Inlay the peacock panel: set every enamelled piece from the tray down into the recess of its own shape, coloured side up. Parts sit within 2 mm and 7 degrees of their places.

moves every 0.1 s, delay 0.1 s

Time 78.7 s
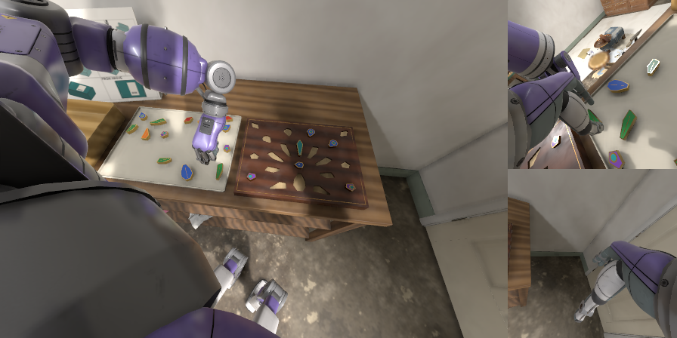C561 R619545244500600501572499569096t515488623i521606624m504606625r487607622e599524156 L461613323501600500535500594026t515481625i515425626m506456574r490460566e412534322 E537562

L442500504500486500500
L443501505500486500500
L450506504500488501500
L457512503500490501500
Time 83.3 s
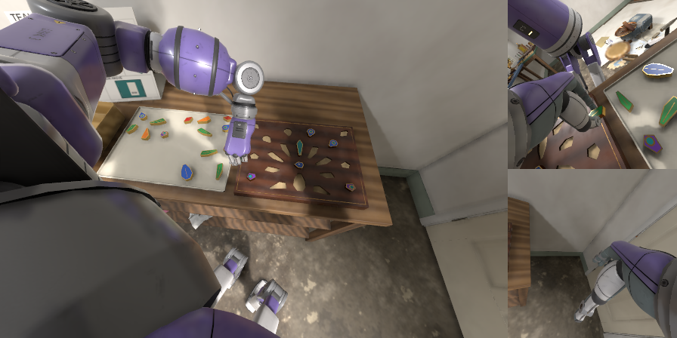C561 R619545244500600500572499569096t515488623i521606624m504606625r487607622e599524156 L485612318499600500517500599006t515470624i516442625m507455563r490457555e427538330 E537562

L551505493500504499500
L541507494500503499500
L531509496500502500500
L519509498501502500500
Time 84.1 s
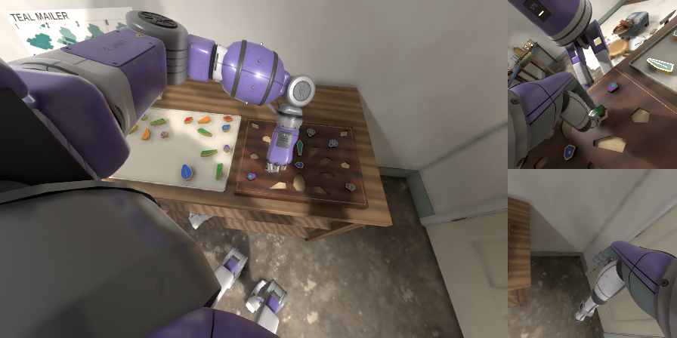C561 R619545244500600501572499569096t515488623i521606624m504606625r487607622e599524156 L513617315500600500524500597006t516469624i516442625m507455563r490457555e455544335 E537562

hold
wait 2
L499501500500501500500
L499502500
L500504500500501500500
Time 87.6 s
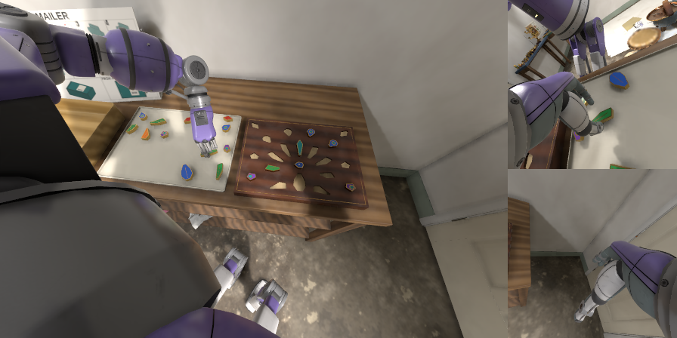C561 R619545244500600501572499569096t515488623i521606624m504606625r487607622e599524156 L458620334500600500478500598025t515481624i515425626m506457574r490460566e408535319 E537562

L499503500
hold
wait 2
L501501500t500496500i500506500
L501503500
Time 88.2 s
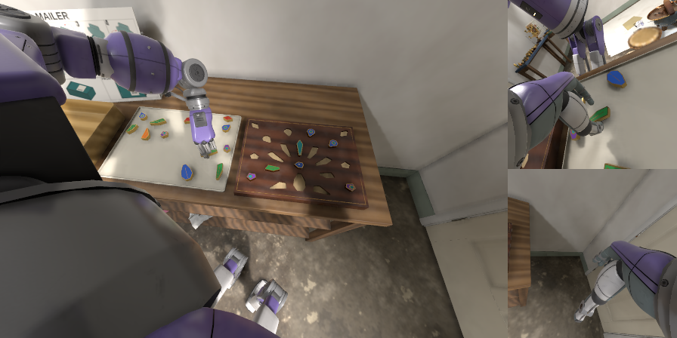C561 R619545244500600501572499569096t515488623i521606624m504606625r487607622e599524156 L457621334500600500478500598025t515481624i515425626m506457574r490460566e408536319 E537562

L500505499t500496501i500506500
L500506500t500497501i500506500
L500506500t500496500i500506500
L500506500t499494500i500506500
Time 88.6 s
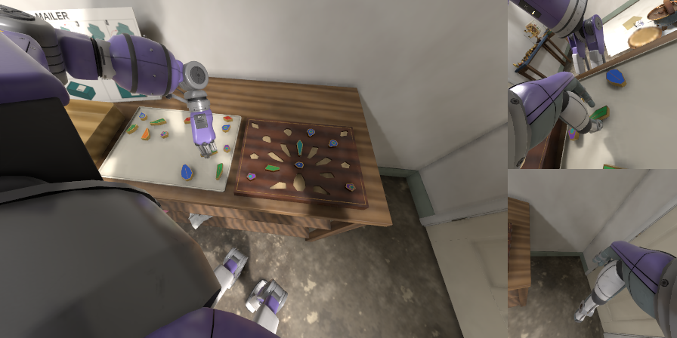C561 R619545244500600501572499569096t515488623i521606624m504606625r487607622e599524156 L457623334500600500478500598017t516476625i515432626m506457574r490460566e409536319 E537562

L500505500t499494500i500506500
L500504500t499495500i500506500
L500503500t500494500i500502500
Lt501496499i501505499
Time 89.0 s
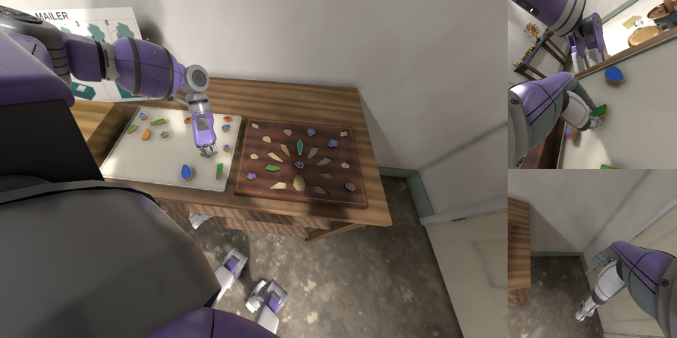C561 R619545244500600501572499569096t515488623i521606624m504606625r487607622e599524156 L458625334500600500478500598008t515471625i515439626m506457574r490460566e410537320 E537562

Lt501489497i502511496m500500498r500500498
Lt502484494i503518493m500500497r500500497
Lt502481494i503519493m500500497r500500497
Lt502481493m500500497r500500497
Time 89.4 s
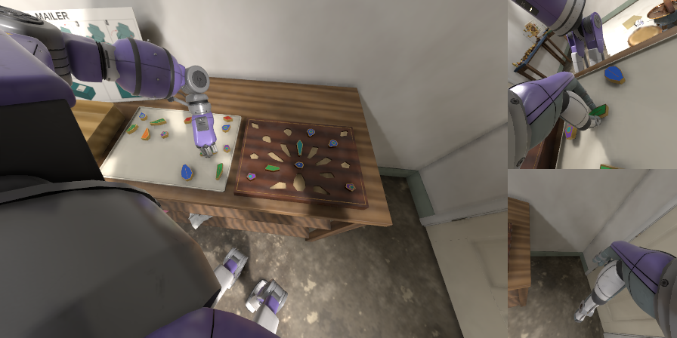C561 R619545244500600501572499569096t515488623i521606624m504606625r487607622e599524156 L458625333500600500478500598006t515469625i516441626m506456573r490460564e410537320 E537562

Lt502481494m500500497r500500497
Lm500500497r500500497
Lm500500497r500500497
L500496500
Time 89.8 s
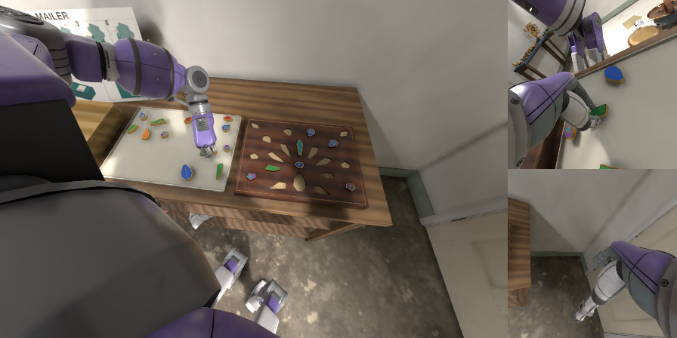C561 R619545244500600501572499569096t515488623i521606624m504606625r487607622e599524156 L458625334500600500478500598005t515469624i516441626m506456569r490460560e410537320 E537562

L500488500m500500497r500499498
L503480500501502500500
L510476499500504500500m500500497r500499498
L521477497500508500500
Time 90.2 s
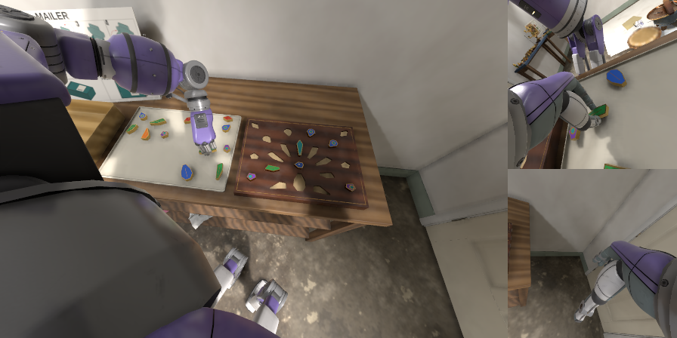C561 R619545244500600500572499569096t515488623i521606624m504606625r487607622e599524156 L458621333500600500479500598005t515469624i516441626m506456566r490459558e408536319 E537562

L533482496500513500500m500499497r500499499e522499516
L542488495500517500500
L549492494500520500500
L551496494500521500500
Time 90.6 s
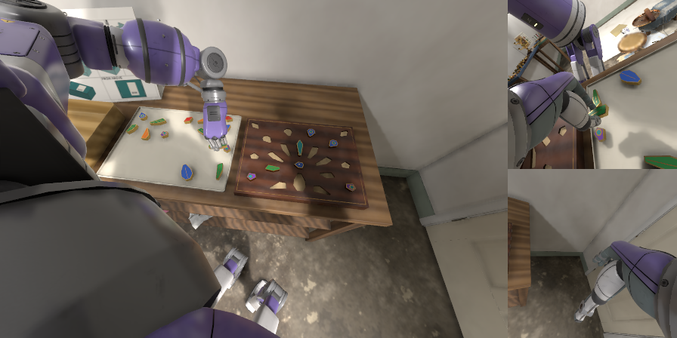C561 R619545244500600500572499569096t515488623i521606624m504606625r487607622e599524156 L471613332500600500497500600006t515469624i516441626m506455563r490458556e416535325 E537562

L551499494500521500500
L552500493500522500500
L552500494500521500500e559506512
L549501494500520500500e557504507
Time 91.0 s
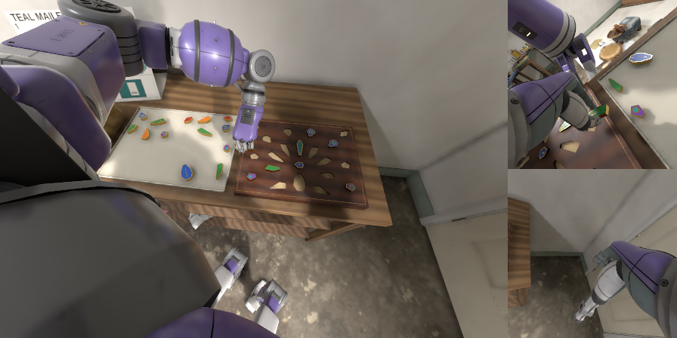C561 R619545244500600500572499569096t515488623i521606624m504606625r487607622e599524156 L493612330500600500528500596006t515469624i516441626m506455563r490458556e439540333 E537562

L543504494500518500500e552505502
L535508495500515500500e544506499
L525510497500510500500
L516509498500507499500
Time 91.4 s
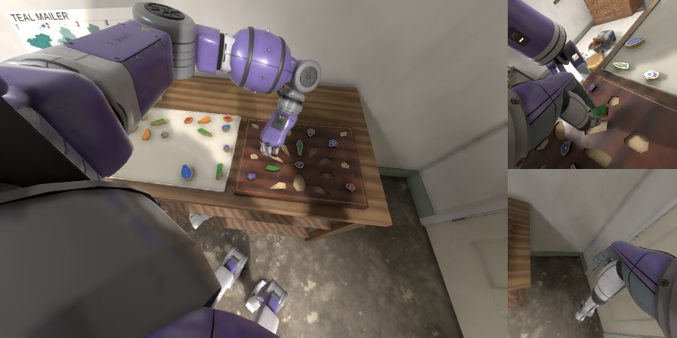C561 R619545244500600500572499569096t515488623i521606624m504606625r487607622e599524156 L511614328499600500553501585006t515469624i516441626m506455562r490458556e461542335 E537562

L508505499
L503503500
L501502500501500500500
L500502500
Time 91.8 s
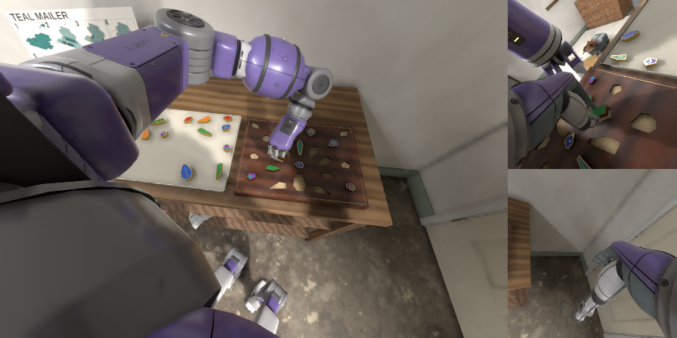C561 R619545244500600501572499569096t515488623i521606624m504606625r487607622e599524156 L516616327500600499558500581006t515469624i516441626m506455562r490458556e467544334 E537562

hold
hold
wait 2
L500501501
L499502501
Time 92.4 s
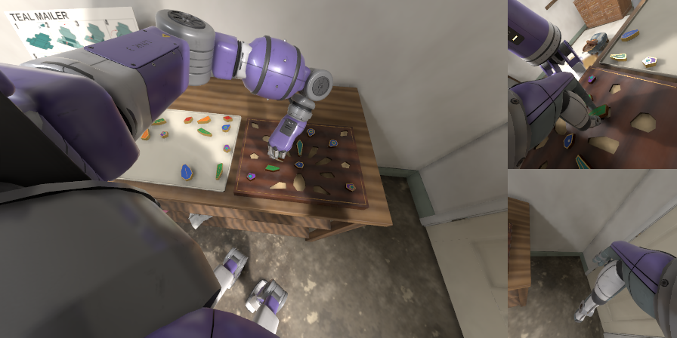C561 R619545244500600501572499569096t515488623i521606624m504606625r487607622e599524156 L516617327500600500558500581006t515469624i516441626m506455562r490458556e467544334 E537562

L499504500
L500504500
L500503500
L500502500
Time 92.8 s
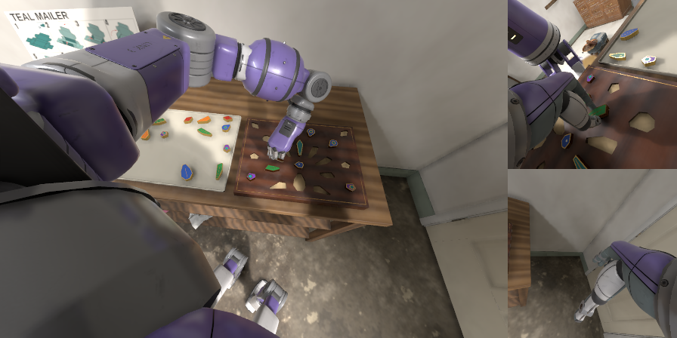C561 R619545244500600501572499569096t515488623i521606624m504606625r487607622e599524156 L516618327500600500558500581006t515469624i516441626m506455562r490458556e467545334 E537562

hold
hold
hold
L500500500t502489497i502510497
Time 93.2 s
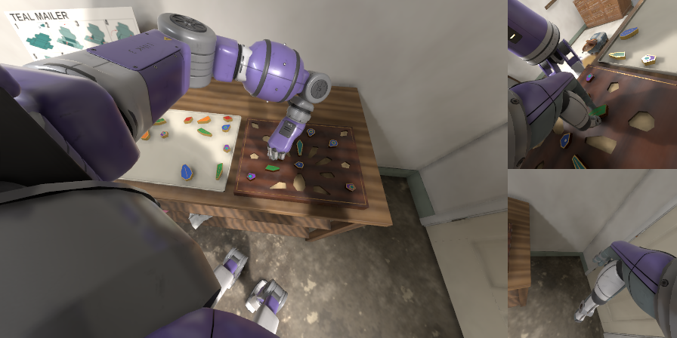C561 R619545244500600501572499569096t515488623i521606624m504606625r487607622e599524156 L516619327500600500558500581006t515469624i516441626m506455562r490458556e468545334 E537562

Lt500499500i500501500
Lt500501500i500499500
L500498500t500502500i500499500
L500493500t500502500i500498500
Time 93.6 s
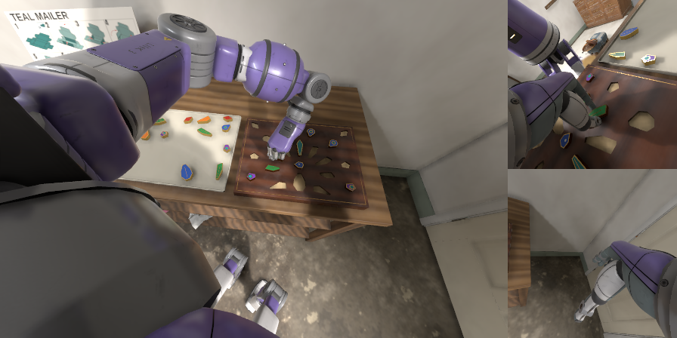C561 R619545244500600501572499569096t515488623i521606624m504606625r487607622e599524156 L516619327500600500558500581009t515471625i516439626m506455562r490458556e468545334 E537562

L499488500500499500500t500502500i499498500
L493488502500498500500t500507500i499492500m500500502r500501503
L485490504500496500500t500511499i499487499m500501507r500501505
L475492508500494500500t501512499i500486499m500501505r500502506
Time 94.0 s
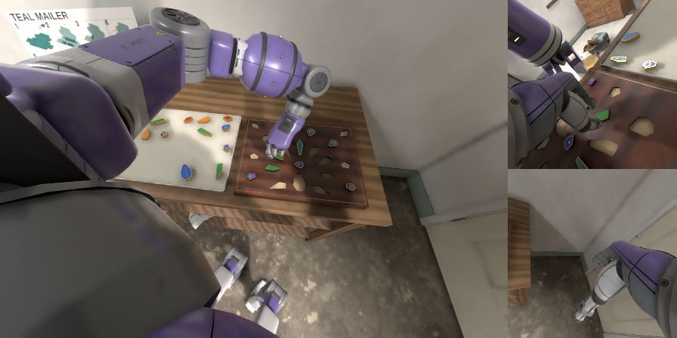C561 R619545244500600501572499569096t515488623i521606624m504606625r487607622e599524156 L514615328500600500556500583016t515475625i515434626m506455564r490459558e465543335 E537562

L466495510499492500500t500507500m500501507r500501506e465492502
L458497512499490500500m500500505e458491500
L455498513500488500500m500500505r500500503e454494497
L453500513500488500500e454495494
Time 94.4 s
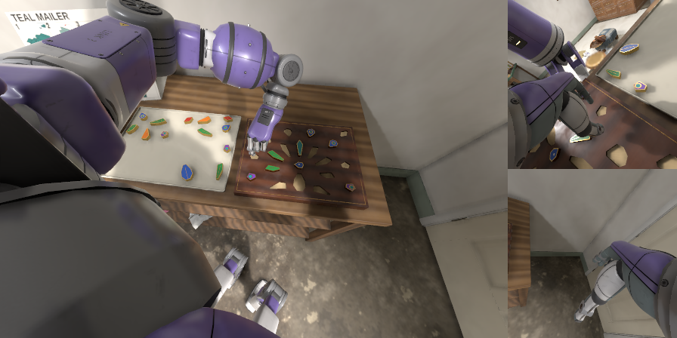C561 R619546244500600501572499569096t515488623i521606624m504606625r487607622e599524156 L501613332500600500547500588030t515485624i515422625m506456571r490460564e451540335 E537562

L453501513500488500500e457494492
L458506512500490501500
L465512510500491501500
L474515508500493500500
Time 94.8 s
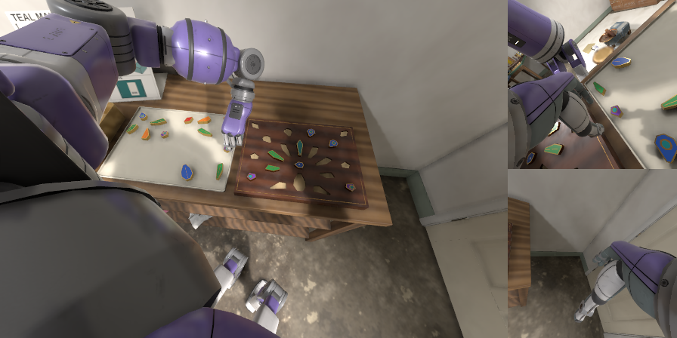C561 R619546244500600501572499569096t515488623i521606624m504606625r487607622e599524156 L480615337500600500530500595030t515484624i515422625m506456574r490460566e433538332 E537562

L482516506500496500500
L490513503500498500500
L496508501500499500500
hold
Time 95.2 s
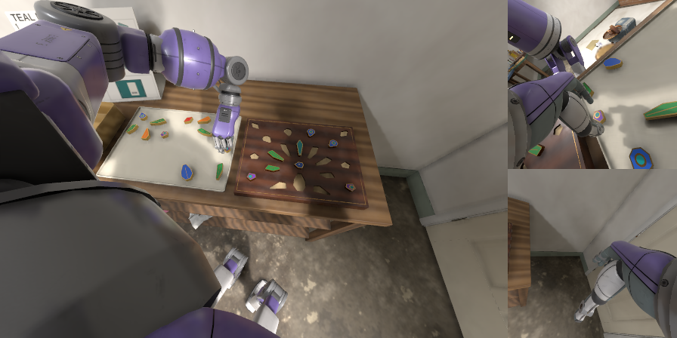C561 R619545244500600501572499569096t515488623i521606624m504606625r487607622e599524156 L473621339500600500524500597030t515484625i515422625m506456574r490460566e427540330 E537562

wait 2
L501501500t500494500i500505500
L501503500
L500505499
L500506499t500495500i500504500
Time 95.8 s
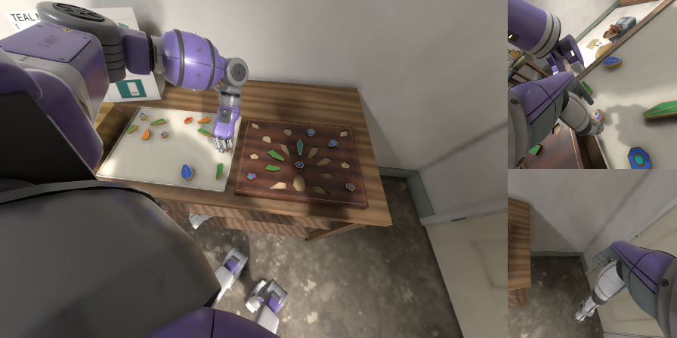C561 R619546244500600501572499569096t515488623i521606624m504606625r487607622e599524156 L473621339500600500524500597025t515480625i515425625m506456574r490460566e428541330 E537562

L500506500t500496500i500504500
L500506500t500496500i500504500
L500505500t500495500i500504500
L500504500t500495500i500504500
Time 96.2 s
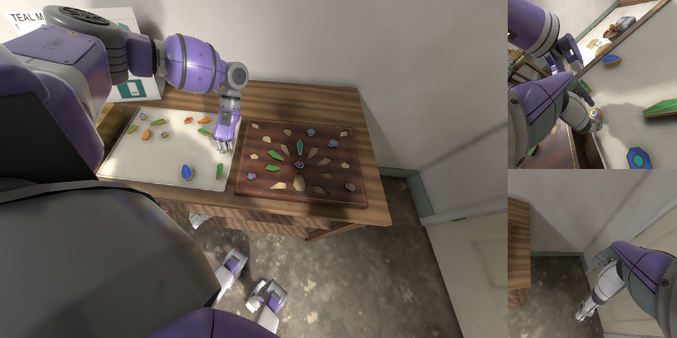C561 R619546244500600501572499569096t515488623i521606624m504606625r487607622e599524156 L473624339500600500524500597018t515476625i515430625m506456574r490460566e428542330 E537562

L500503500t500495500i500504500
Lt500495500i500504500
Lt500497499i500503499
Lt501493498i501507498m500500498r500500498
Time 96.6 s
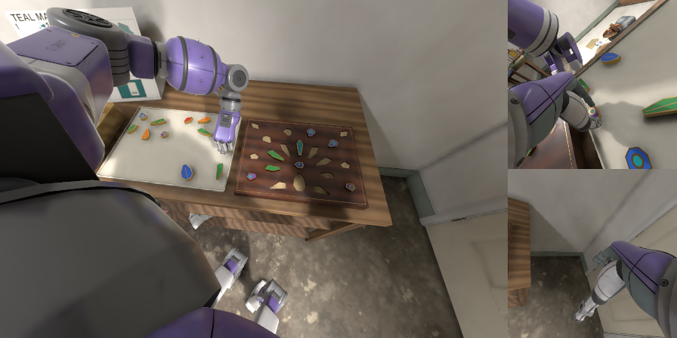C561 R619546244500600501572499569096t515488623i521606624m504606625r487607622e599524156 L473625339500600500524500597012t515472625i515433625m506456574r490460566e429542330 E537562

Lt501490497i501509498m500500497r500500497
Li501509498m500500497r500500497
Lt501489497i501510497m500500497r500500497
Li501511497m500500497r500500497
Lm500500497r500500497
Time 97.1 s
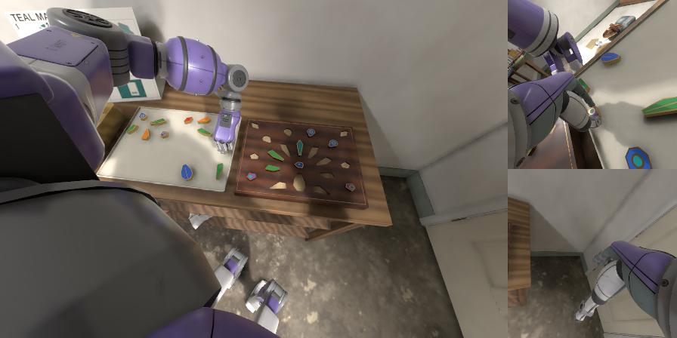C561 R619546244500600501572499569096t515488623i521606624m504606625r487607622e599524156 L473625339500600500524500597010t515470624i515434625m506456570r490460562e429542330 E537562

L500497500t501488497i502512497m500500497r500500497
L500489500m500500497r500499497
L503481500500499500500m500500497
L510476498500495500500t501487496m500500497r500499498
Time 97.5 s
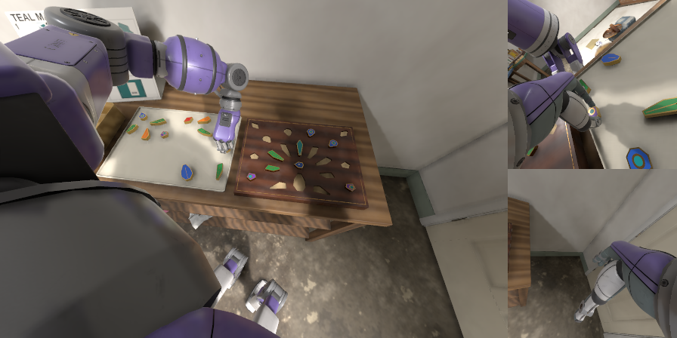C561 R619546244500600500572499569096t515488623i521606624m504606625r487607622e599524156 L473624339500600500524500597010t515470624i516434625m507456567r490460559e428542330 E537562

L521477496500490500500i501513497r500499499e503491503
L534482493500484500500t501485496i501515496m500499498r500499499e510494505
L545487491499479500500t501484495i502517495r500499499e516499506
L552492489499475500500t501483495r500499499e519503506
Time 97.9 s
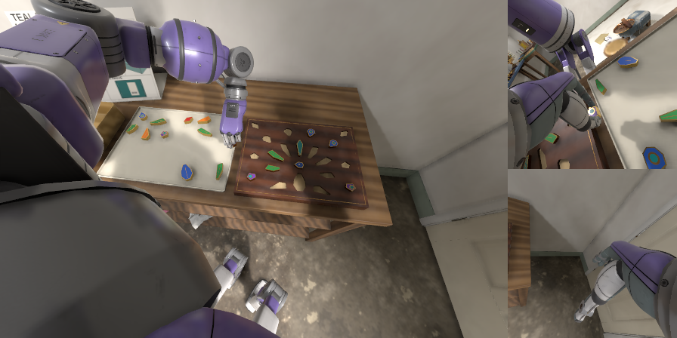C561 R619545244500600500572499569096t515488623i521606624m504606625r487607622e599524156 L482614338500600501510499599010t515470624i515434625m507456563r490458556e429538331 E537562

L555496489500473500500e521504506
L556499488500473500500e521505505
L558500488500473499500e523505505
L557500488500473499500e523505504
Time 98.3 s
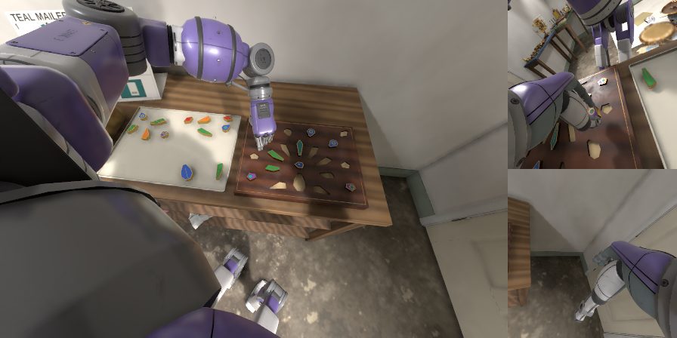C561 R619545244500600500572499569096t515488623i521606624m504606625r487607622e599524156 L502612334499600500477500597010t515469624i515434625m507455563r490457556e438540333 E537562

L557500488500473499500e524504503
L557500488500473499500e526503503
L557501488501472499500e527502502
L556500489501472499500e531498502
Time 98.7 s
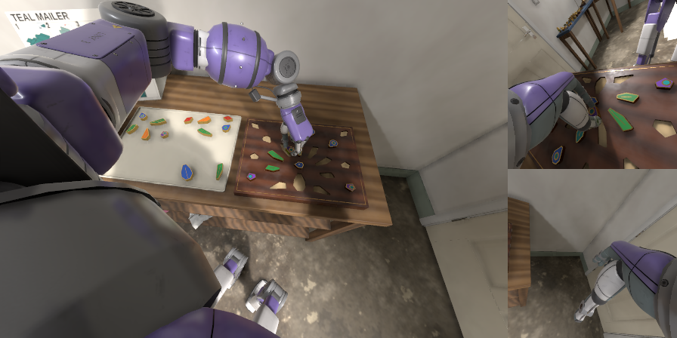C561 R619545244500600500572499569096t515488623i521606624m504606625r487607622e599524156 L529612328499600499437500578010t515469624i515434625m507455563r490457556e449541335 E537562

L558499489500473499500
L557501489500473499500
L554501489501474499500
L548504490501477499500e541491494
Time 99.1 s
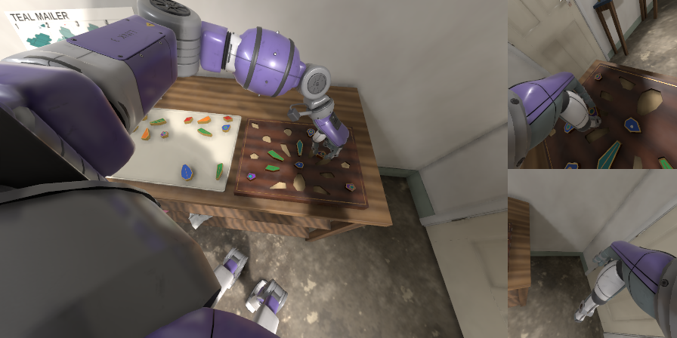C561 R619545244500600500572499569096t515488623i521606624m504606625r487607622e599524156 L554612324499600499412500547010t515469624i515434625m507455563r490457556e464540335 E537562

L540508492501481499500e537493493
L530510494501486499500
L519511496501491500500
L510506499501495499500
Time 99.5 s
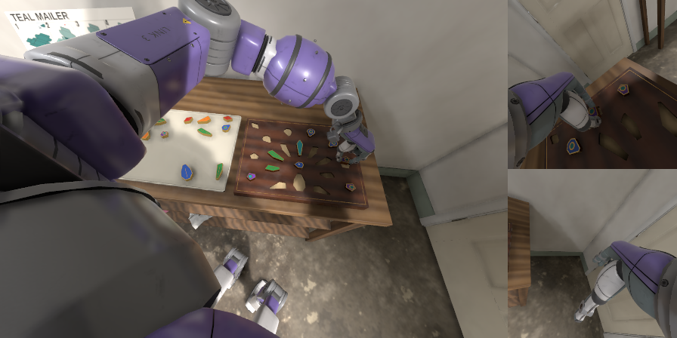C561 R619545244500600500572500569096t515488623i521606624m504606625r487607622e599524156 L571615320499600499402500520010t515469624i515434625m507455563r490457556e479538333 E537562

L504505500
L501503501500499500500
L500502500
hold
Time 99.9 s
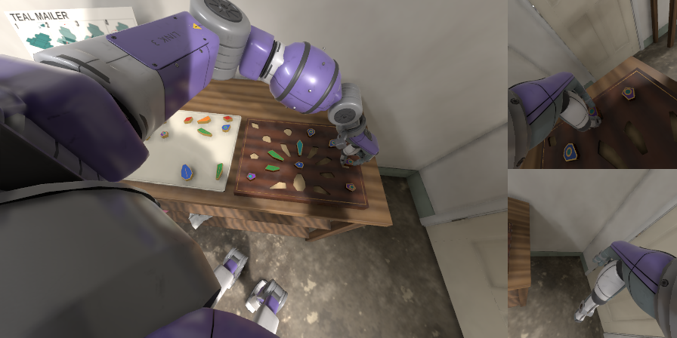C561 R619545244500600501572499569096t515488623i521606624m504606625r487607622e599524156 L574617320500600500401500515010t515469624i515434625m507455563r490457556e483539332 E537562

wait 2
L500501501
L499502501501499500500
L499503500
L500503500
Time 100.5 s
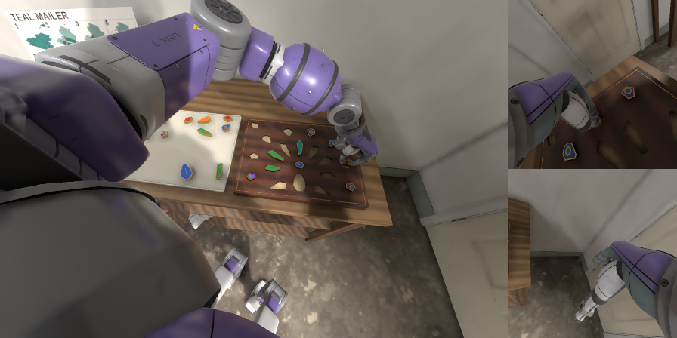C561 R619545244500600500572499569096t515488623i521606624m504606625r487607622e599524156 L573618320500600500401500515010t515469624i515434625m507455563r490457556e482539332 E537562

L500504500
L500503500
L500502500
hold
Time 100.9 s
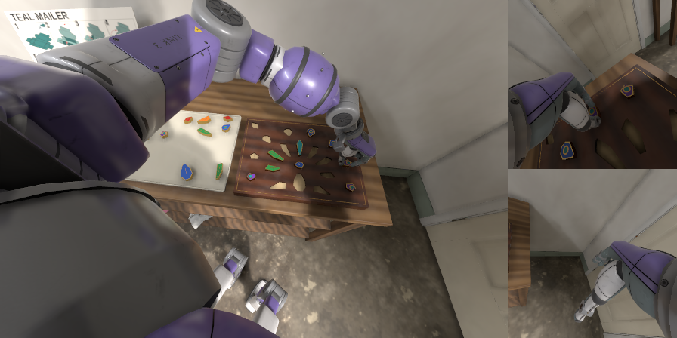C561 R619545244500600501572499569096t515488623i521606624m504606625r487607622e599524156 L573619320500600500401500514010t515469624i515434625m507455563r490457556e483540332 E537562

hold
L500500500t501486496i502515495
L500501500t501494499i501506499
L500500500t500501500i500499500
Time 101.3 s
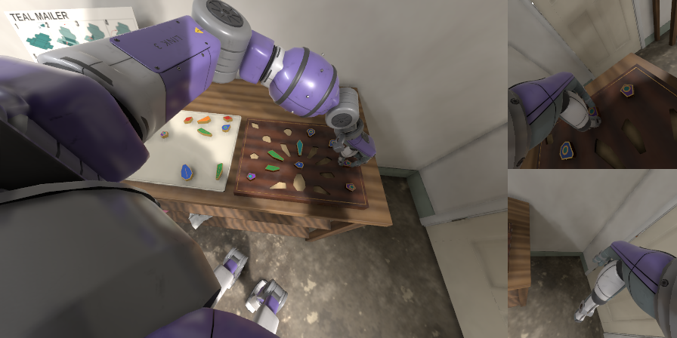C561 R619545244500600501572499569096t515488623i521606624m504606625r487607622e599524156 L573619320500600500401500514010t515470624i515434625m507455563r490457556e483540332 E537562

L500498500
L500493500t500501500i500498500
L499488500t500502500i500498500
L492487500t500505500i500497500m500501502r500501502
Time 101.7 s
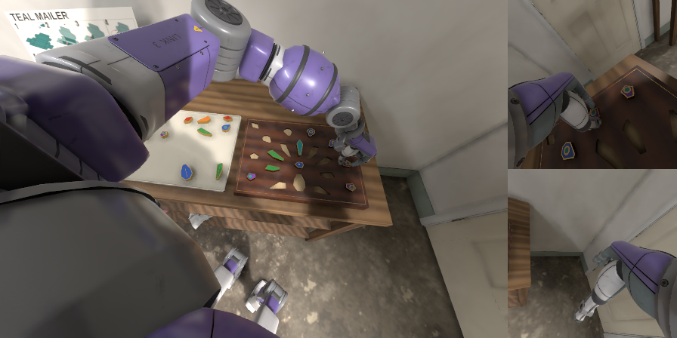C561 R619545244500600500572499569096t515488623i521606624m504606625r487607622e599524156 L573617320500600500401500514013t515471624i515432625m507455563r490457556e482540332 E537562

L481490500i500499500m500501506r500501505
L468493499499499500500m500502507r500501505e471488509
L457495499m500501507r500501506
L448497499500499500500m500500502r500501505
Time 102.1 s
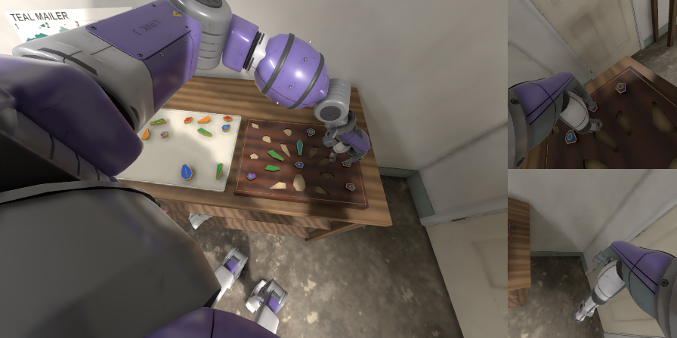C561 R619545244500600501572499569096t515488623i521606624m504606625r487607622e599524156 L566614320500600500401500514017t514476624i515430625m507456568r490458560e475536334 E537562

L442499499500499500500m500500502r500501504
L440499499500498500500m500500502
L441500498r500500501
L440500498499499501500m500500502r500500501e443494492
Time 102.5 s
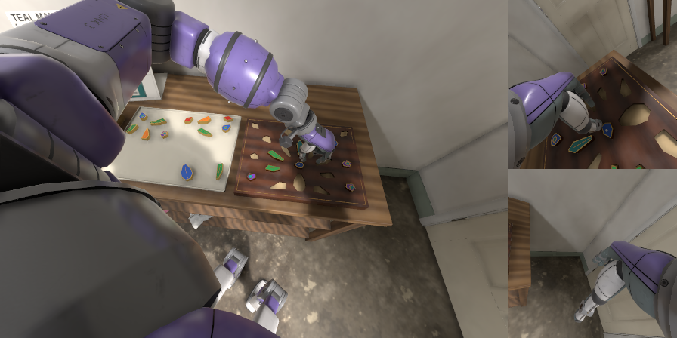C561 R619546244500600501572499569096t515488623i521606624m504606625r487607622e599524156 L540613319501600501401501511017t515476624i515430626m507457572r490460565e452534336 E537562

L440501498499499501500m500499502e442493487
L441500499500499501500e443492482
L440500499500499501500
L441500499
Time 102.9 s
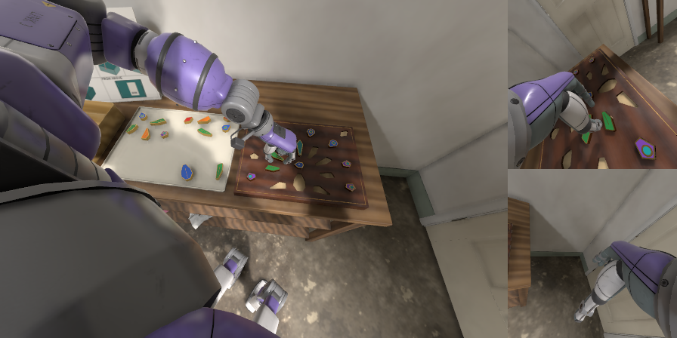C561 R619545244500600501572499569096t515488623i521606624m504606625r487607622e599524156 L514613318501600501400501510017t515476624i515430626m507456574r490460566e427532330 E537562

L440501498499499501500
L441501499
L442502499500499501500
L448506499500499500500
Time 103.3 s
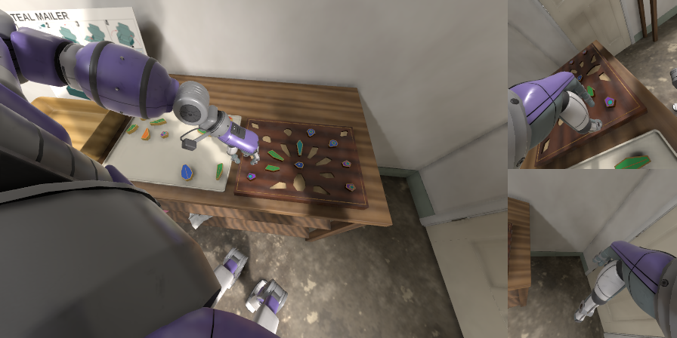C561 R619545244500600501572499569096t515488623i521606624m504606625r487607622e599524156 L492613317500600500400500508017t515476624i515430626m507456574r490460566e402531314 E537562

L456512499500499500500
L466517501500499501500
L477517501e494496493
L487513501e499496500
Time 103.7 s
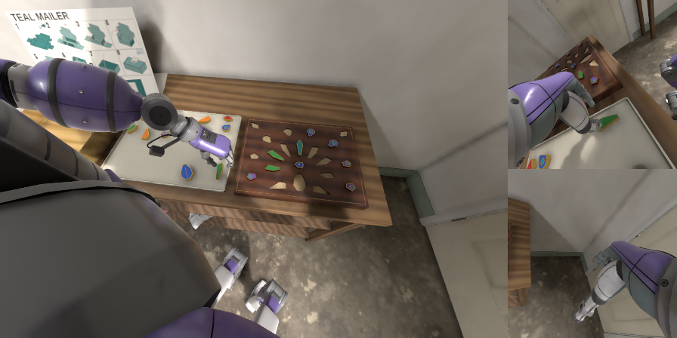C561 R619545244500600501572499569096t515488623i521606624m504606625r487607622e599524156 L473617316501600500400501506017t515476624i515430626m507456574r490460566e390531298 E537562

L494507500e501498503
L499503500e501498503
hold
hold
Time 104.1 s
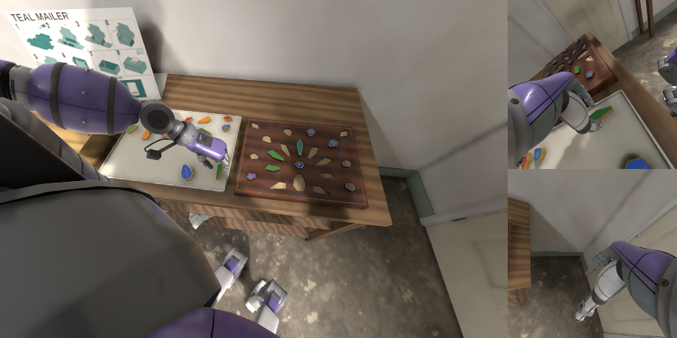C561 R619545244500600501572499569096t515488623i521606624m504606625r487607622e599524156 L469621316500600500400500506017t515476624i515430626m507456574r490460566e390529298 E537562

hold
L500501500t501497499i500503499
L500503500t501493499i501507499m500500498r500500498
L500505500t500498500i500502500m499500500r500501500
L500506500t500494499i500506499m500500499r500500499
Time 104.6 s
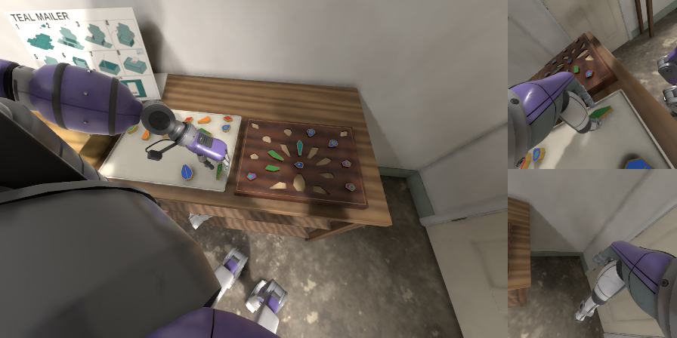C561 R619546244500600500572499569096t515488623i521606624m504606625r487607622e599524156 L469622316500600500400500506011t515472624i516435625m507456573r490460565e390529299 E537562

L499506500t500503501i499497501m500500501r500500501
L498504500
hold
L499502500i500499500
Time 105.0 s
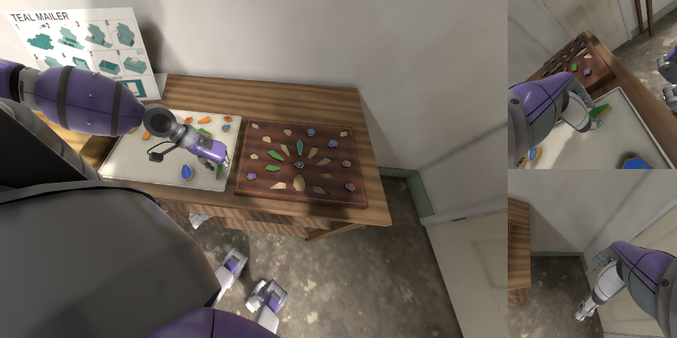C561 R619546244500600501572499569096t515488623i521606624m504606625r487607622e599524156 L468624316500600500400500507014t515473624i515432626m507456574r490460566e391530300 E537562

L499504500
L499505500
hold
hold
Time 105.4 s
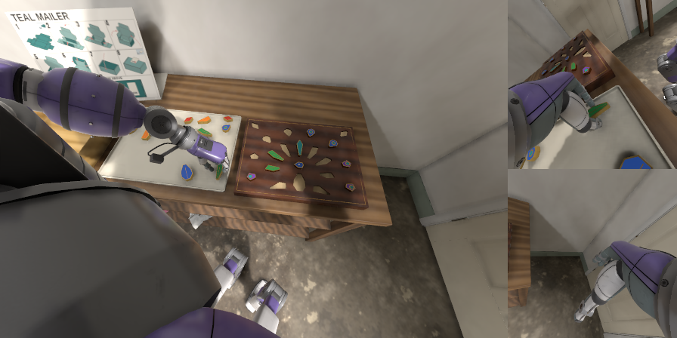C561 R619546244500600501572499569096t515488623i521606624m504606625r487607622e599524156 L468625316500600500400500506015t515474625i515431626m507456574r490460566e391530300 E537562

L500500500
hold
Lt500494500i500501500
hold
Lt500494500
Lt500495500
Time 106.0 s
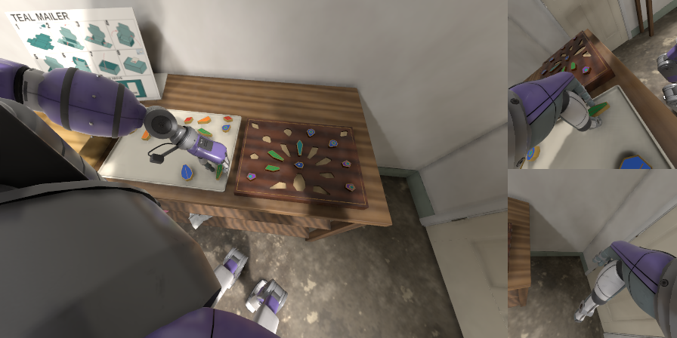C561 R619546244500600501572499569096t515488623i521606624m504606625r487607622e599524156 L468625316500600500400500506011t515470625i515431626m507456574r490460566e391530301 E537562

Lt500495500
Lt500495500
Lt500495500
Lt500498499i500502499
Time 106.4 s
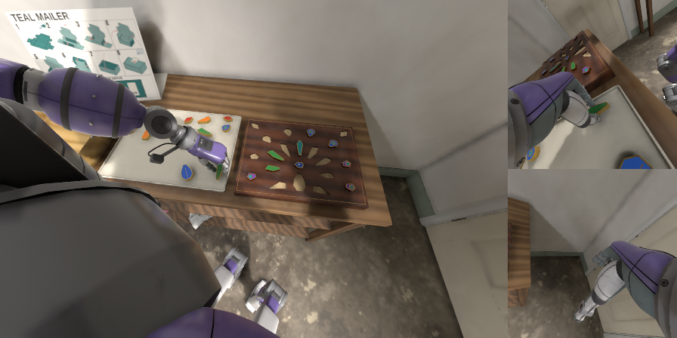C561 R619546244500600501572499569096t515488623i521606624m504606625r487607622e599524156 L468625316500600500400500506005t515464625i515431626m507456574r490460566e391530301 E537562

Lt500493497i501509498m500500499r500500499
Lt501487495i502516496m500500497r500500497
Lt502482493i503519494
Lm500500497r500500497
